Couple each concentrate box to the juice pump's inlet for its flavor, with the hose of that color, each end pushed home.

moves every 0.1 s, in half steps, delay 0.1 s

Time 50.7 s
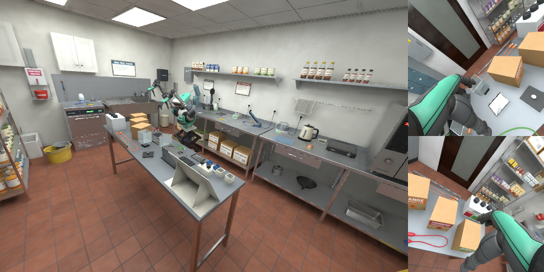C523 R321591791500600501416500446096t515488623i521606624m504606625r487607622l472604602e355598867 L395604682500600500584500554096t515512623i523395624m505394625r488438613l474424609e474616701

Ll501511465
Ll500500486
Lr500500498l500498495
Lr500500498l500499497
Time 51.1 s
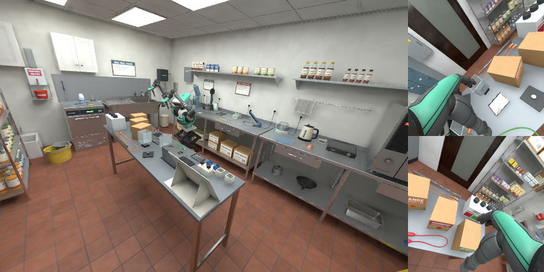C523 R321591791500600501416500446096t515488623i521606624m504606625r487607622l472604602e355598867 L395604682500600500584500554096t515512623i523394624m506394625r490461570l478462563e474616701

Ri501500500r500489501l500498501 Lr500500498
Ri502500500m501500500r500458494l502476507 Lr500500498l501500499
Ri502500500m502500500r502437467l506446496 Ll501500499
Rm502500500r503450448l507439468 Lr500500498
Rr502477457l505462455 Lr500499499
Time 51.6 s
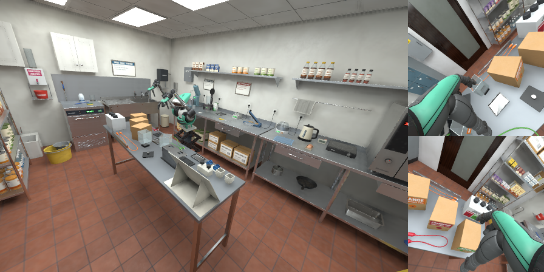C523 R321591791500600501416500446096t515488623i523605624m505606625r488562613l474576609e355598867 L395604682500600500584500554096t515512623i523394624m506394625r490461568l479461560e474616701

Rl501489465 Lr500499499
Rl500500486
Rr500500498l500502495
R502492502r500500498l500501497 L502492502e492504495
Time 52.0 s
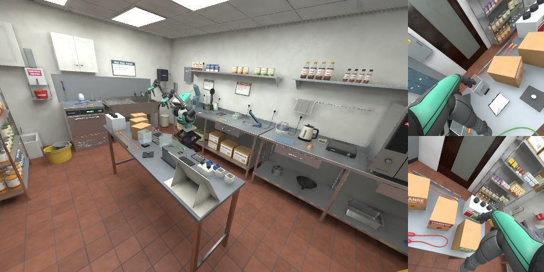C523 R321591791500600501416500446096t515488623i523606624m506606625r490539570l478538563e355598867 L395604682500600500584500554096t515512623i523394624m506394625r490460566l479461560e474616701

R506476503r500500498e493492493 L504474504e479502490
R508456505500500502500r500500498e489480489 L506456505498500502500e469492489
R504444504l501500499e493468485 L506446503e466480494
R502440502r500501499e502460484 L502442500e462472498
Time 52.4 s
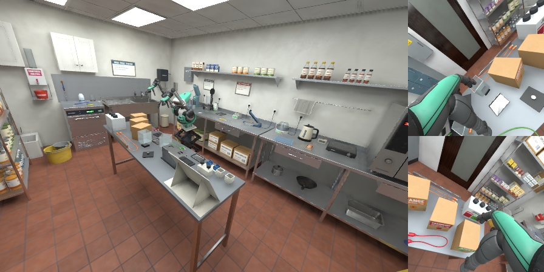C523 R322586791499600501416500446096t515488623i523606624m506606625r490539568l478539560e354596865 L395599683499600500584501554096t515512623i523394624m506394625r490460566l479461560e470616700

R500448500r500501499e504458484 L500446500e464470502
R496458498r500501499e503462490 L496456498e468474503
R494470495e499468494 L494468497502500498500e472480503
R494482495500500498500e494476499 L494484497e484486500
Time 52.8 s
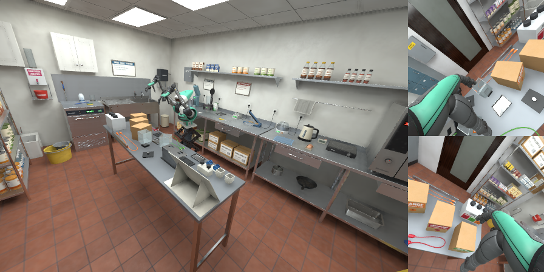C523 R322575791499600501416499446096t515488623i523606624m506606625r490540567l479539560e355587863 L396588683499600499584501554096t515512623i523394624m506394625r490460566l479461560e463610700

R494496497e492492499 L496498498
R496502500
hold
hold
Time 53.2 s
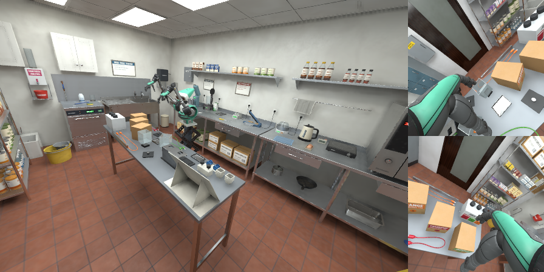C523 R321573791500600501416500446096t515488623i523606624m506606625r490540567l479539560e354585862 L395587682500600500584500554096t515512623i523394624m506394625r490460566l479461560e461609700

hold
R501512508500500498500t500505501i500494501m500495500e498502516 L502504500t500495501i500508501m500505500
R498532516502500496500e495508532 L504512500502498500500t500490501i500514501m500511500e517506496
R495558526505500494500t500504501m500495500e485524545 L506524499502496502500t500489501i501514501m500512500e531510491
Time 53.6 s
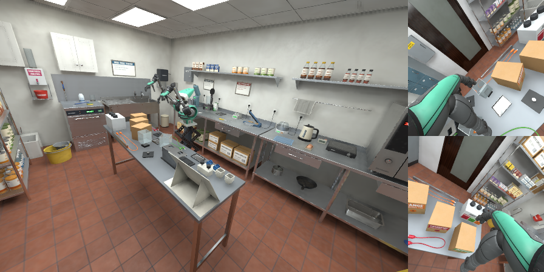C523 R321574791500600501416501446096t515489623i523604625m506605625r490540567l479539560e354585863 L395587682500600500584500554096t515511623i523397625m506395625r490460566l479461560e461609700

R493576531505500490500t500506501i500498500m500499500r500500499e479538550 L510532499504494502500t500487500i501511500m500512500e541514490
R492592537507498489500t500502500i501500500m500498500 L512544497504494502500t500488500i500511500m500512500e547522491
R490596539507498487500 L513550495506492503500t500488500i500511500m500512500e547530491
R490598541507498487500 L515558495506492505500t500487500i500511500m500512500e551532493
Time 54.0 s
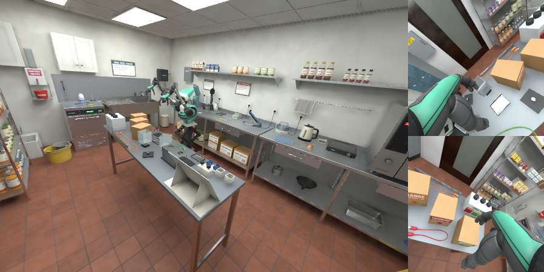C523 R320588797506600505416507446089t515496625i523599625m506601625r490540566l479539560e350592874 L396594682498600502582500557068t515495624i524414626m506411625r490460566l479461560e469612698

R490598541507500487500t500499500 L515560495506492505500t500488500i500512500m500512500
R492604541509500487500 L517564494506492505500t500490500i500506500m500512500
R492594539507500489500e499542552 L515558493506492505500t500492500i500505500m500505500
R492598539507498489500e503542553 L515558495506490505500t500498500m500504500
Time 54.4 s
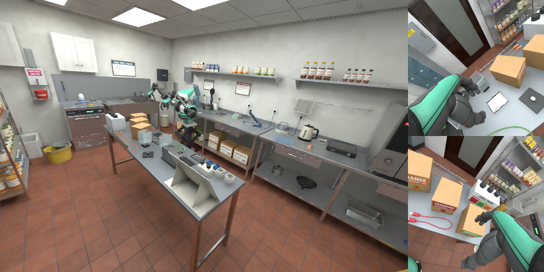C523 R318609806515598510418518446091t515494624i524600625m506600625r490540566l479539560e347604884 L399606681495600506579500562039t515481624i524428626m506426625r490460566l479461560e479619697

R492596541507498489500 L514552497506492505500t500497500
R492596539507500489500 L512548497506494503500t500493499i499505499m500506499r500500499l500500499
R490586533507500489500 L509538495504496502500t500499500i500501500m500501500l500501500
R492564523507500493500 L504526496502496502500
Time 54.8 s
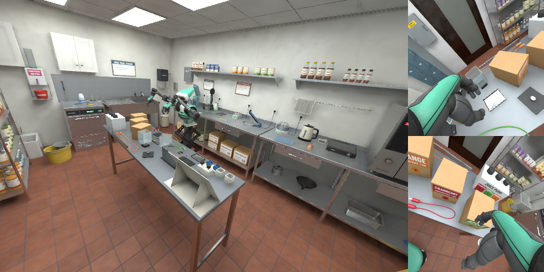C523 R317629814523596515420527446091t515494624i524600625m506600625r490540566l479539560e348612894 L402618680492599509575500566030t515476624i524431625m506431625r490460566l479461559e490623699

R496540518505500494500 L504516498
R499518508 Lt500501500i500499500
Ll500499500
hold
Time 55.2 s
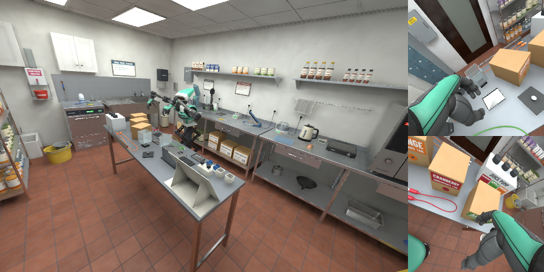C523 R316639818527595518422533447091t515494624i524600625m506600625r490540566l479539560e348616897 L402622680491599510574500568031t515476624i524431626m506431625r490460566l479461560e493625700

R500498500 L500500500
Lr500500501
hold
hold
R500496502
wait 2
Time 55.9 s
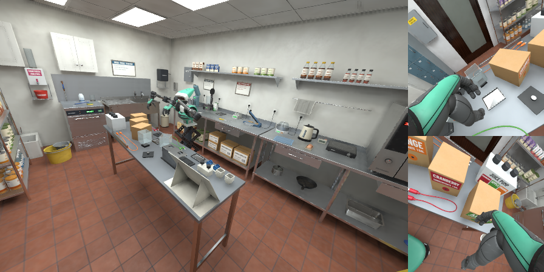C523 R316639818527595518421532447091t515494624i524600625m506600625r490540566l479539560e348616897 L403622680491599510574500567031t515476624i524431626m506431625r490460566l478461560e493625700

R502500500
hold
B502498502
B508492507
B516482516
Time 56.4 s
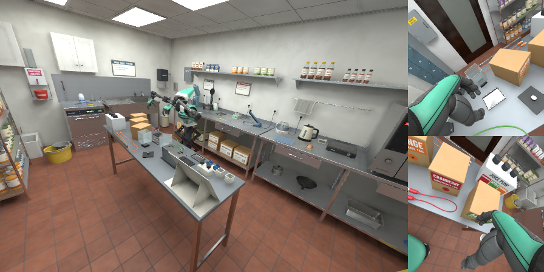C523 R316639818526595518422532447091t515494624i524600625m506600625r490540566l479539560e348616897 L403622679490599510574501568031t515476624i524431626m506431625r490460566l478461560e493625700

B525473524
B532466530
B537461534
B540459538
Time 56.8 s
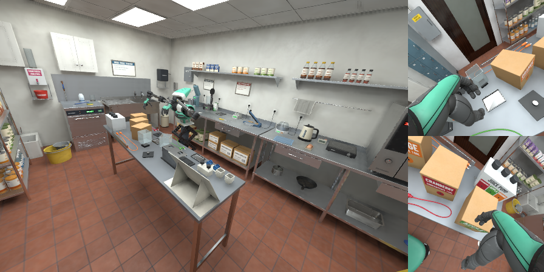C523 R301639812525595520425532442091t515494624i524600625m506600625r490540566l479539560e331616894 L398622680490599509569501573031t515476624i524431626m506431625r490460566l478461560e487625706

B540459538
B538462536
B533466531
B527472526
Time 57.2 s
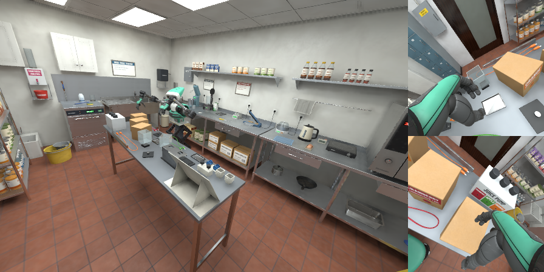C523 R279639801523595523432533434091t515494624i524600625m506600625r490540566l479539560e301616886 L390622680489599508561500580031t515476624i524431626m506431625r490460566l478461560e477625715

B519479518
B510489510
hold
hold
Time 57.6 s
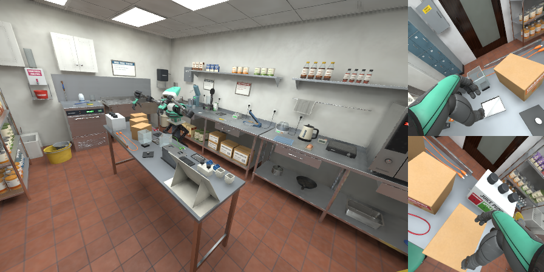C523 R270640796522594524435533431090t515494624i524600625m506600625r490540566l479539560e286616880 L386622680489599507557500582031t515476624i524431626m506431625r490460566l478461560e471625720

hold
hold
hold
hold
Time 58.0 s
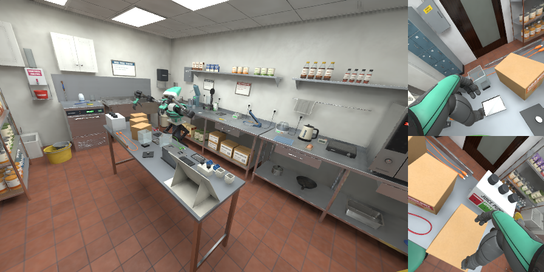C523 R272639796522595524435532431091t515494624i524600625m506600625r490540566l479539560e286616880 L388622680489599507557500582031t515476624i524431626m506431625r490460566l478461560e471625720

hold
hold
hold
hold
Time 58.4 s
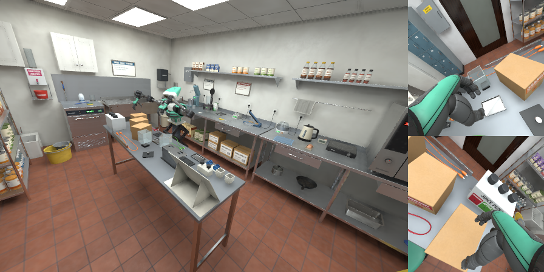C523 R272639796522595524435532431091t515494624i524600625m506600625r490540566l479539560e286616880 L387622680489599507557500582031t515476624i524431626m506431625r490460566l478461560e471625720

R489506489
R478514476
R466532458
R459550449500498500500
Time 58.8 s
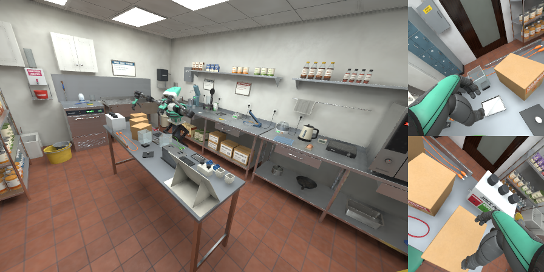C523 R269641792522595524435532431090t515494624i524600625m506600625r490540566l479539560e285616878 L387622680489599507557500582031t515476624i524431626m506431625r490460566l478461560e471625720

R461566454
R470572465
R480566478
R491554489
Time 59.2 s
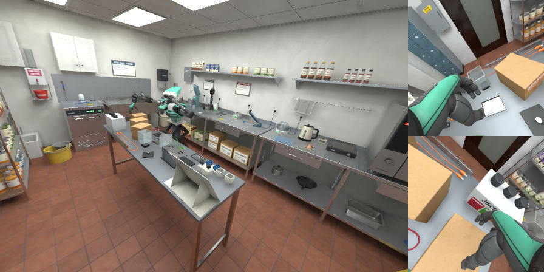C523 R262654784522594524436533431090t515494624i524600625m506600625r490540566l479539560e283619871 L387622680489599507557500582031t515476624i524431626m506431625r490460566l478461560e471625720

R496542496
R498532498
R500520500
hold
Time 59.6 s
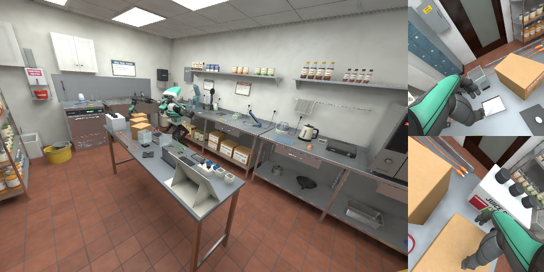C523 R261663783522595524436533430090t515494624i524600625m506600625r490540566l479539560e283622871 L387622680489599507557500582031t515476624i524431626m506431625r490460566l478461560e471625720

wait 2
R502498502
R504498504
R507500507
R509500509
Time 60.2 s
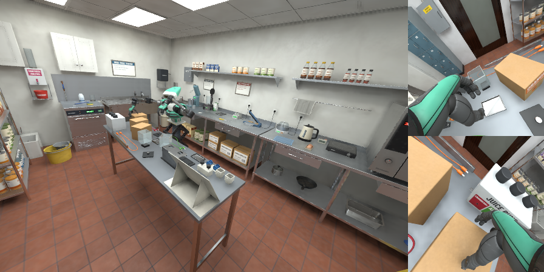C523 R261663783522595524436532430090t515494624i524600625m506600625r490540566l479539560e283623871 L387622680489599507557500582031t515476624i524431626m506431625r490460566l478461560e471625720

R509500511
R507498511
R507498509
R507498507
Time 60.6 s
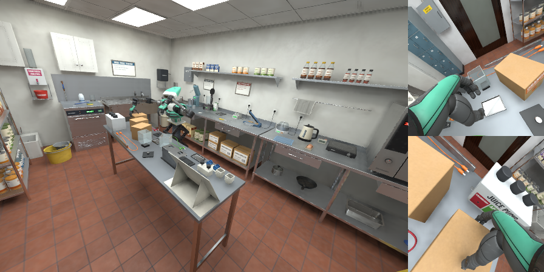C523 R263663785522595524436532430090t515494624i524600625m506600625r490540566l479539560e283623874 L387622680489599507557500582031t515476624i524431626m506431625r490460566l478461560e471625720

R509500509
R511500511i499498500
R511500511i499496501m500496500
R500498500500500500500i499494502m500493501
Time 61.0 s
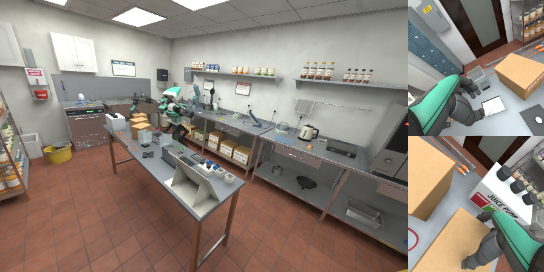C523 R264663786522595523436532430095t515494624i524604624m506604625r490540566l479539560e284623876 L387622680489599507557500582031t515476624i524431626m506431625r490460566l478461560e471625720

Ri499492502m500491501
R500500500i499491502m501491501
Rm501492501
Ri500492502
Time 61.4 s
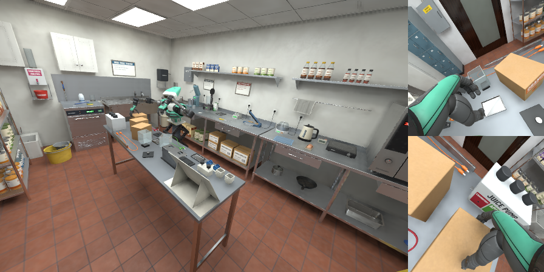C523 R263663786521595523436531430092t515494624i524601625m507601625r490540566l479539560e284623875 L387622680489599507557500582031t515476624i524431626m506431625r490460566l478461560e471625720

Rm500492501
R506500505502498498500
R511500511i499492501
R516500516m500492500
R520500520m500490500
R522500522i499488503
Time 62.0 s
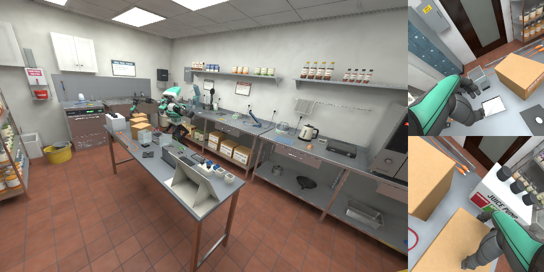C523 R264663786521595523436532430095t515494624i524603624m507604625r490540566l479539560e284623876 L387622679489599507557500582031t515476624i524431626m506431625r490460566l478461560e471625720

Ri499485503m500485501
Ri499483504m500482502
Ri499481504m500481502
Ri499483503m500483501
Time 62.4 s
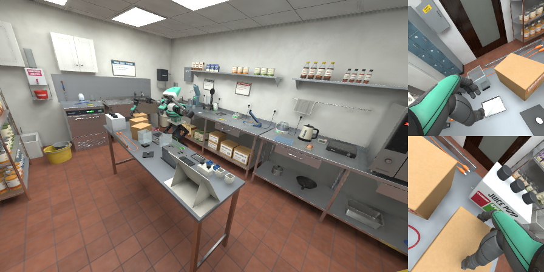C523 R265663788521595523436531430094t515494624i524603624m506604624r490540566l479539560e284624878 L387622679489599508557500582031t515476624i524431626m506431625r490460566l478461560e471625720

Rm500485500
Ri499486502
R502500500
R497496494
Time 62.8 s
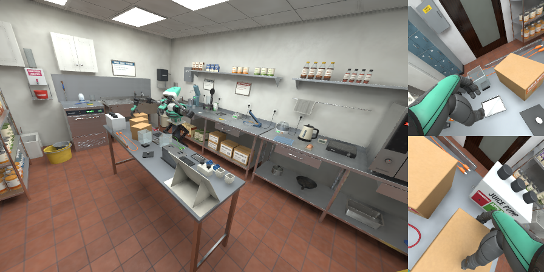C523 R265663788521595523436532430090t515494624i524599625m506599625r490540566l479539560e284624878 L387622679489599507557500582031t515476624i524431626m506431625r490460566l478461560e471625720

R491486489i499489502
R489474487i499492501m500492500
R491456489i499496501m499496500
R496446496i500501500m499501500
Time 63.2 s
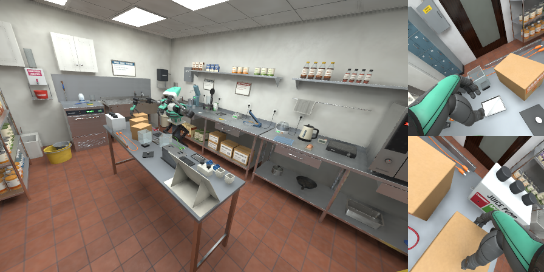C523 R263661786522595524436533430080t515494624i523589627m506589625r490540566l479539560e283623874 L387622680489599507557500582031t515476624i524431626m506431625r490460566l478461560e471625720

R498448498i501508499m500509500
R498462500i501510498m501511500
R500480500i501508498
hold
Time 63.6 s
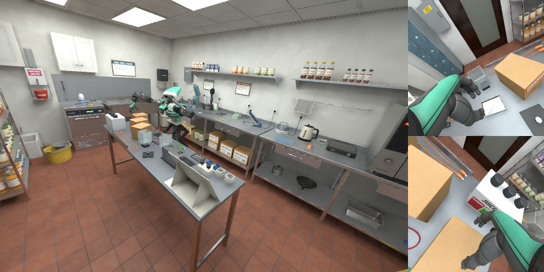C523 R263651785522595524436533430086t515494624i523595627m506595626r490540566l479539560e283620872 L387622680489599507557500582031t515476624i524431626m506431625r490460566l478461560e471625720

hold
Ri500501500
hold
hold
R500500500
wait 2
R511494495494500501500t500506500i500495500m500495500
R523488490490500501500t500512500i500489500m500489500
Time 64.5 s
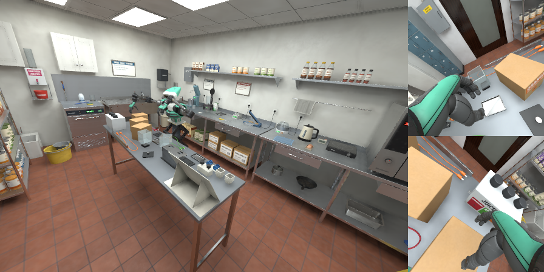C523 R263650785522595524436533430090t515494624i524599625m507599626r490540566l479539560e283620871 L387622680489599507557500582031t515476624i524431626m506431625r490460566l478461560e471625720

R538478484482498502500t500512500i500489500m500489500
R550470479476498503500t500511500i500489500m500488500
R563466474470498503500t500512500i500489500m500488500
R567464473468496503500t500511500i500489500m500488500
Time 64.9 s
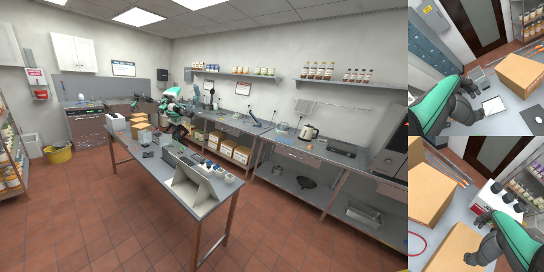C523 R270647781520597513437523426064t515507624i524587626m507586626r490540566l479539560e284620875 L387622680489599507557500582031t515476624i524431626m506431625r490460566l478461560e471625720

R563466472470496503500t500510500i500488500m500488500e505498525
R555470476472498503500t500509500i500495500m500494500e506496521
R542476482480498502500t500502500i500494500m500495500
R527486489486498499500t500503500
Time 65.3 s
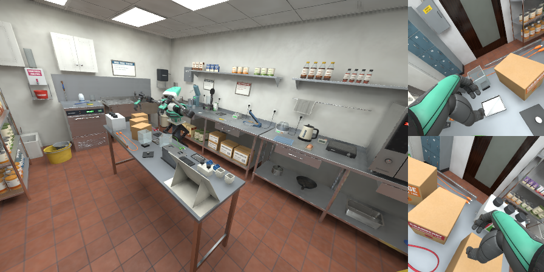C523 R282640775518598492438505422038t515520625i524573626m507572626r490540566l479539560e285620879 L387622680489599507557500582031t515476624i524431626m506431625r490460566l478461560e471624720

R513492493t500504499i500496499m500496499
Rt501517496i499491498m499492497r500500498l500500498
R500498500500500500500t500503500i500498500m500499500r501500500l500499500
Rt499497501i500502501m500503501r500500501l500500501
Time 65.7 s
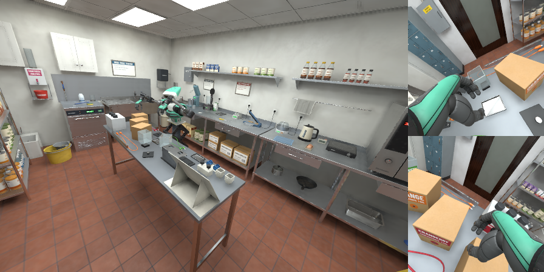C523 R286638773518597486439500421025t516527623i524567625m506567624r490540566l479539559e285620880 L387622680489599507557500582031t515476624i524431626m506431625r490460566l478461560e471624720

Rt499492502r500500501l500500501
L498500500
Ri500501500 L490500499498504502500
L478502498494508503500
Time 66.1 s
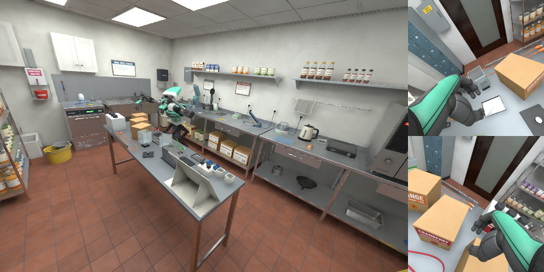C523 R286638773518597486439500421030t515524624i524569626m506570625r490540566l479539560e285620880 L387622680489599507557500582031t515476624i524431626m506431625r490460566l478461560e471624720

L466504498489510505500
L456506497485514505500
L446506498481518506500
L436506501479522510500e491498493
